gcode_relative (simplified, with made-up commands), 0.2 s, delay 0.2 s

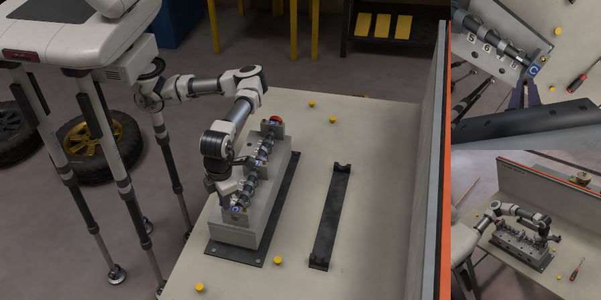R 615 -333 1016, 0 0 -100, 74 -67 -1, 9. Base. Camera 1005 -1088 1997, -32 66 -68, 93 34 -11

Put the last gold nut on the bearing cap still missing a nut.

G91 G1 X0.8 Y0.0 Z-0.1 A0.0 B0.1 C-22.6 S0.0
